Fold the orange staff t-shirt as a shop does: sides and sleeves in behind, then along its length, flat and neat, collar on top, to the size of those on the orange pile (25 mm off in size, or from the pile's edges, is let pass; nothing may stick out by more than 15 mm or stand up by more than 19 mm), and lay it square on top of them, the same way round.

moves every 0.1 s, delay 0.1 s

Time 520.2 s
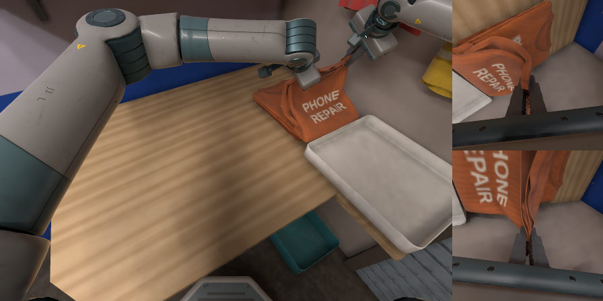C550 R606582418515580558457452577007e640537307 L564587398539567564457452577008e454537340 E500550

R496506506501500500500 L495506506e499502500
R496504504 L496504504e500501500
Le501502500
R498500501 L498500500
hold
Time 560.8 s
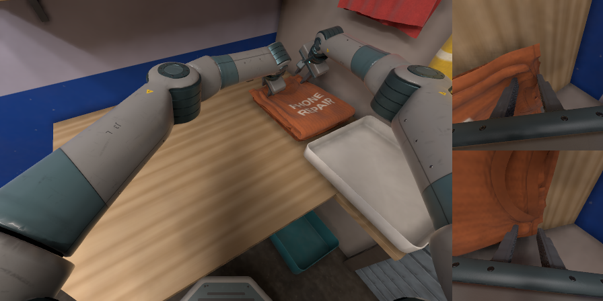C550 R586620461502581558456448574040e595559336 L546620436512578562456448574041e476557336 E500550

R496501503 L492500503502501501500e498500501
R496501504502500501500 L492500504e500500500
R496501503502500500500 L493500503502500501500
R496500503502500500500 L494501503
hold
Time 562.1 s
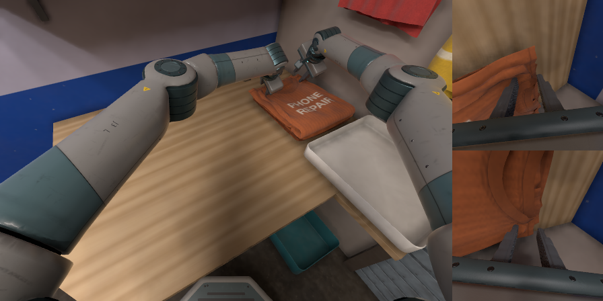C550 R585620463502580561457446572040e593559337 L544619438511576564457446572041e474556337 E500550

R497500502502500501500 L494500502
R497500502503500501500 L494500502503500501500
R496500502 L494500503
R496500502503500501500 L494500503502500502500
R497500502 L494500503502500502500
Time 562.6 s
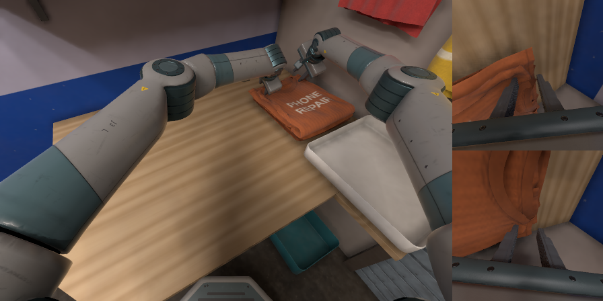C550 R585620464501578562458444571040e593559337 L543619438511575565458444571041e473556337 E500550

R497500502502500501500 L494500503502500502500
R497500502502500501500
L495499502502500501500
hold
R498500500501500501500
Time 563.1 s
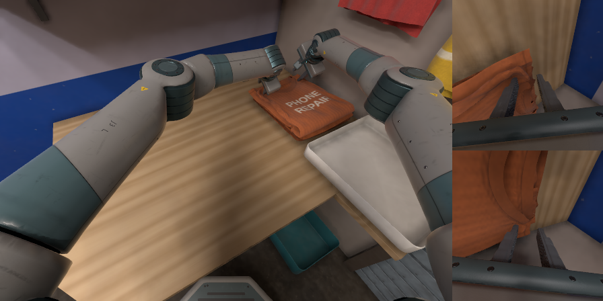C550 R584620465501577564458442570040e593560337 L542619439510574567459442570041e473556337 E500550

L497500500
hold
hold
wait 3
R498500499 L497500501
R498500500501500500500 L496500501501500501500
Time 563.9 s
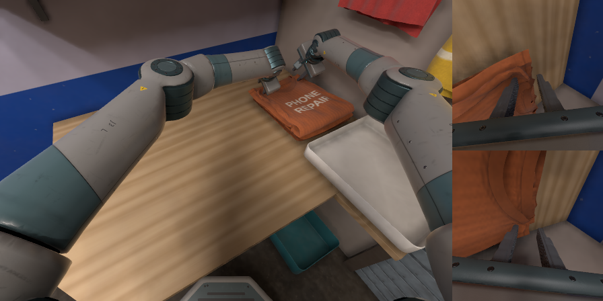C550 R584619465500577564459442570040e592560337 L542619439510573567459441570041e472556337 E500550

R498500500502500501500 L496500502
R497500501 L496499502502500501500
R498500501502500501500 L495499503
R497500502503500501500 L496499503502500501500
R497500502503500501500 L496499504502500501500
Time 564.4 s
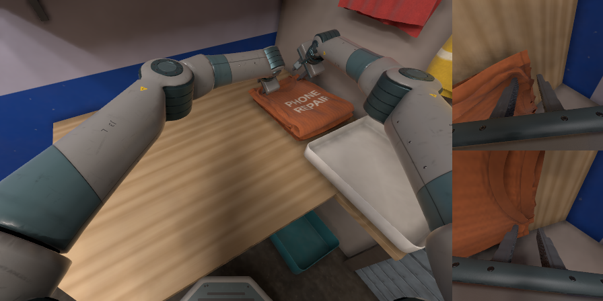C550 R584619466500576565459440569040e592560337 L541619440509573568459440569041e472556337 E500550

R497500502503500502500 L496499504502500502500
R497500502 L496499503
R497500503503500502500 L496499503502500501500
R497500503 L496499503502500501500
R498500503503500501500 L496499503502500501500
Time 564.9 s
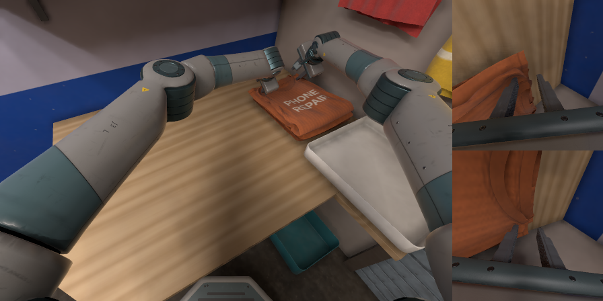C550 R583619467498574567460438568040e592561337 L540619442508571569461438568041e473557337 E500550

R498500502 L496499503502500501500
R498500501502500501500
R498500501502500501500 L497499502502500501500
R498499500502500501500 L497499501
hold
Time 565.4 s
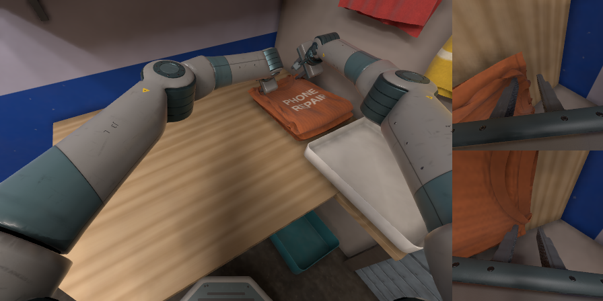C550 R583619469497573569461436566040e592562337 L540619443508570571461437567041e473557337 E500550

R499500499
hold
R499500498501500500500
hold
hold
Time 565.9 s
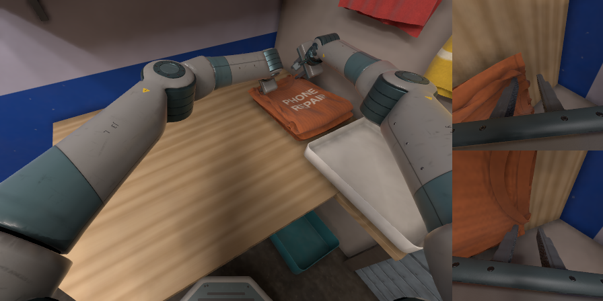C550 R583619469497572570462435565040e592562337 L539619443507570572461436566041e473557337 E500550

hold
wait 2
R499496498 L498497499
R499491497 L498495499
R499485496 L499491499
R499480494500500500496 L499487498500500500495
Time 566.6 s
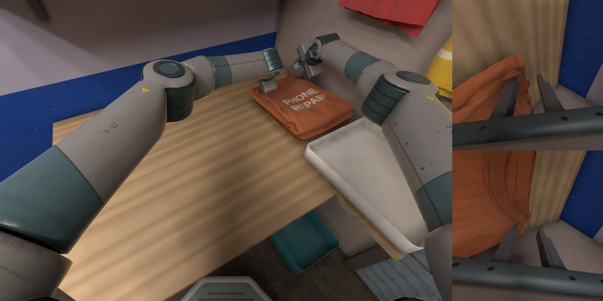C550 R582619469497572570462435565040e592562337 L539618443507570571461436566041e473557337 E500550

R500476489499500499500 L500483496
R501475484497500498494 L501480494499499500494
R503476476496500497500 L502479492497499499500
R505477470495501496494 L504479490495499498495
R508478463494501496500 L505479487493499497500
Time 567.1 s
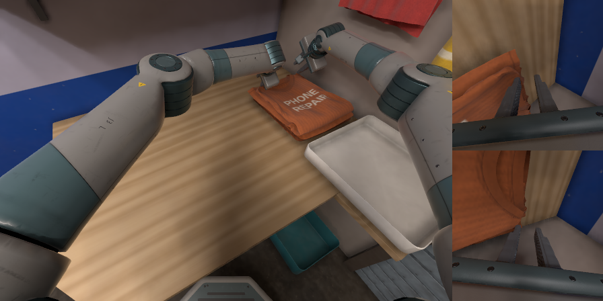C550 R583611465498573568461437567030e599557335 L540613442507570571461437567030e472553337 E500550

R509480459494501495494 L507478485492499497494
R510481457493500495500 L508479483492499497500
R510483456493500496494 L509480481492499497494
R510484458493500496500 L509481480492499498500e513486496
R509486459492500496500 L510482480492499498500
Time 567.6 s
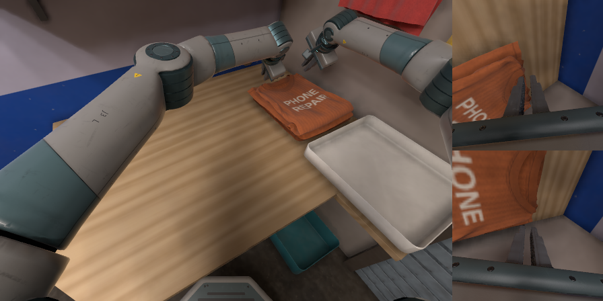C550 R587603450504578562457445572012e616548327 L543605437509577563457446572013e474547337 E500550

R509486460492500496500 L510483480492498498500
R509487460492499497500 L509483481492498498500
R510487461492499497500 L508484481492498498500
R510487461492499497500e516486488 L508485480491499498500
R510488460491500497500 L508485479491499498500
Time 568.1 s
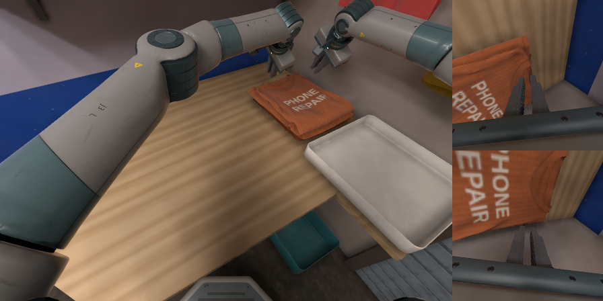C550 R591599436507583555455453576012e624544322 L547599431509583556455454576013e477543335 E500550

R510488460491500497500 L508485479491499498500
R510489460491500496500 L508486478491499499500
R510490460492500496500 L508486478491498499500
R510491461492500496500 L508487478492498499500
R510492463492500497500 L507488479492498499500
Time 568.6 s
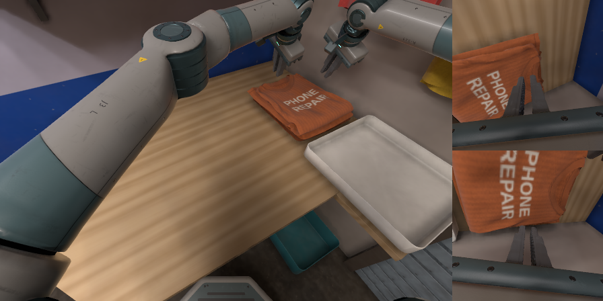C550 R595595422511588546453463580012e630539316 L550594424511588546453464581013e482539333 E500550

R509493467493499498500 L506490480493499499500
R507495471494499498500 L505491483494499499500
R506496477495500498500 L503494486495500499500
R503497482 L503495488
R502497488 L500497492498500500500
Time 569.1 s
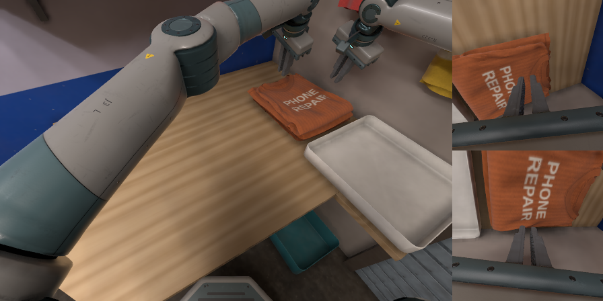C550 R598593410513591539451472582012e635537312 L553591418511592538451472583013e486537331 E500550

hold
L499498496
hold
R499499499
hold
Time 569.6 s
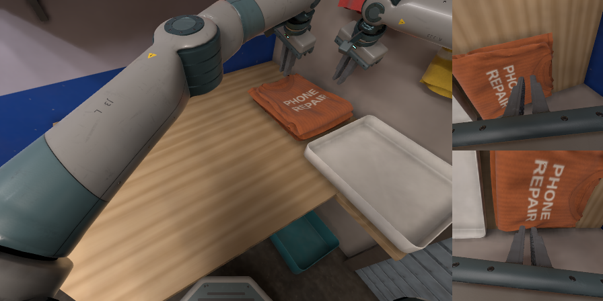C550 R599593407514592537451473583012e636536311 L554590416511593536451474583013e487536330 E500550

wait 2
L497499497
R499499500
hold
R499499500 L497499497
hold
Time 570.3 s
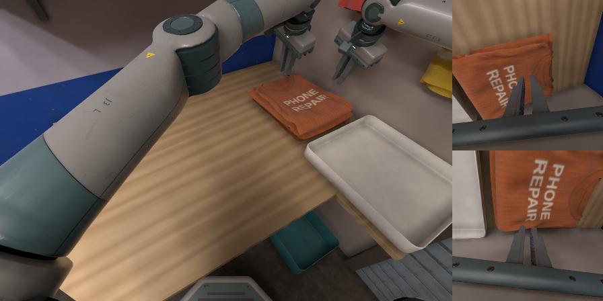C550 R599593408514592537451474583012e636536311 L554590416511593536451474583013e487536331 E500550

hold
hold
R499499497500500500504 L495499496
R499500495501499501510 L492500494500500499500
R498501493502499503500 L489500493
R498502490503499504505 L487501492500500498500
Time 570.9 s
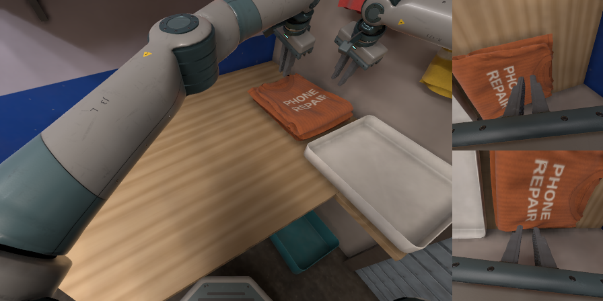C550 R599593407514592537451473583022e636536310 L553590416511593536451473583013e484536332 E500550

R498503488504499505500 L487501492
R499505486505499506506 L487502493501501498500
R497506484506499507500 L487502493
R498508482506498508506 L487502493501501498500
R497509482506498509500 L487502493e480501506
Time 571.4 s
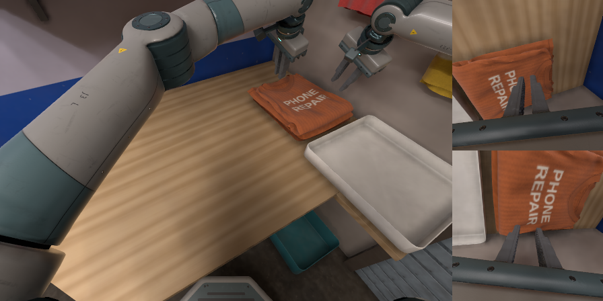C550 R599595403507590542452466581033e642539304 L549591413513592537451474583013e473537336 E500550

R497510483507498509505 L488503493500500498500e481502505
R497510483507498509500 L488503493e481501503
R498511483508498509506 L488504493500500498500
R498511484508498509500 L488504493
R498512484508497509500 L488504494501501498500
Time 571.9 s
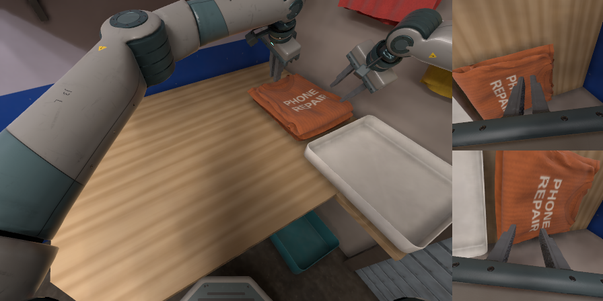C550 R598599397496586551455453576050e651544294 L545593411515592537451474583013e464537338 E500550

R497512485508497509500 L489504494
R498513485508497509500 L489504495501501498500
R497513486508497509500 L490504495
R498514486508497508500 L490505496
R498515488508497508500 L492505495501500499500
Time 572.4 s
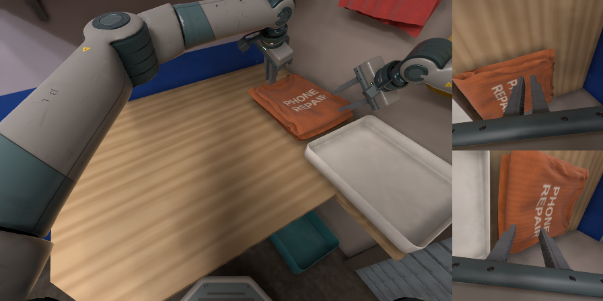C550 R598604392485579559459441569050e658550283 L541594410517591538451474583013e456538340 E500550

R497516490507497508500 L492505496501500498500
R497517492507498508500 L492504496
R497517494506498507500 L493504497
R496517497505498506500 L493504497
R497517499 L494503497500501499500
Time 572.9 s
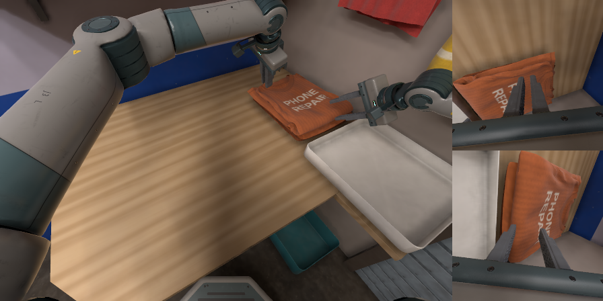C550 R597611389475571566463430562050e662554274 L538597409519590539451474583013e451540341 E500550

R496516501503499503500e499504502 L495503497
R496514502 L496502498
R496511502502499502500 L496502498501500499500
R497509502
hold
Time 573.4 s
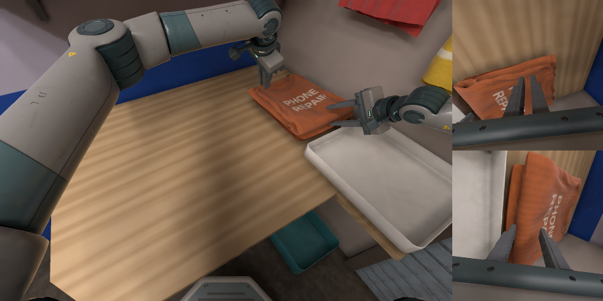C550 R596617389471568568465427558050e662556273 L537598408520590539451475583013e448541341 E500550

hold
hold
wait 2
L498499499
R499499499500500500492
R499502498501500500500
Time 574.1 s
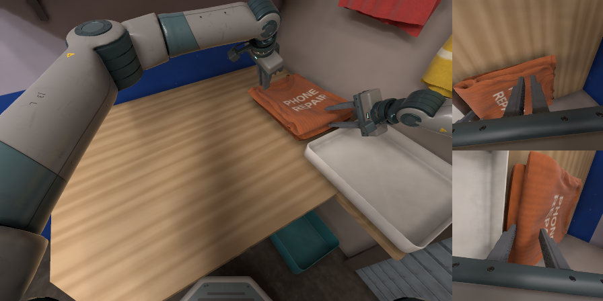C550 R596619390470567568466426558050e662556274 L536598408520590540451474583013e447541341 E500550

R499504496502500501492
R500506495503501501500
R500506496503501502496
R499504498
R498503500
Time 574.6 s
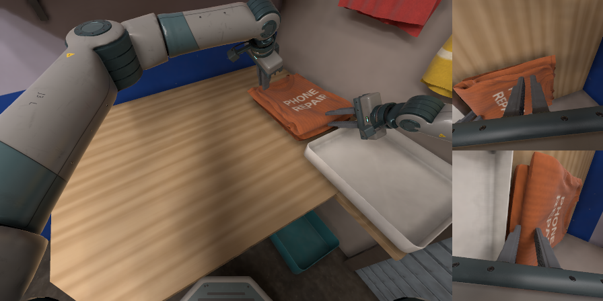C550 R596620389470565570467424556030e662558272 L536598408520590540451474583013e447541341 E500550

R497502502
R496501504501500500497
R496500504
R496500504
hold
